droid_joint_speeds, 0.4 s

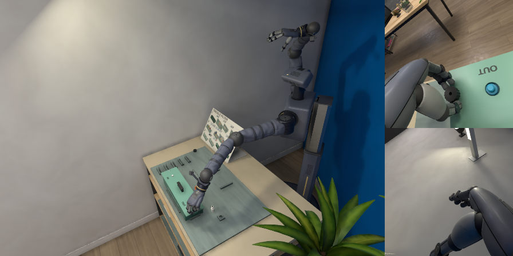R joints 163 12 -54 73 88 -104 36, 222 8 825, 68 7 -73, 59 54 60, 96, tips 15 -12 123, 21 106 124, 4 106 125, -13 107 122, -28 104 102. L joints 85 41 109 43 -92 -40 -10, 398 853 106, 2 -1 -100, -22 -98 0, 31, tips 19 -22 124, 24 -70 125, 7 -67 125, -10 -43 56, -22 -42 51. Torso joints 694. Base. Camera -142 1558 1219, 48 -70 -53, -85 -51 -10

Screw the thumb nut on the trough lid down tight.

[0.00, 0.00, 0.00, 0.01, 0.00, 0.00, 0.00, 0.00, 0.000, 0.000, 0.000, 0.000, 0.000, 0.000, 0.000, 0.000, 0.000, 0.000, 0.000, 0.000, 0.000, 0.000, 0.000, -0.26, -0.16, -0.38, -0.07, -0.39, -0.26, 2.06, 0.73, -0.011, -0.003, -0.001, 0.000, 0.015, 0.000, 0.000, 0.013, 0.000, 0.001, 0.006, 0.025, 0.001, 0.005, 0.022, 0.001, 0.000, 0.000, 0.000]
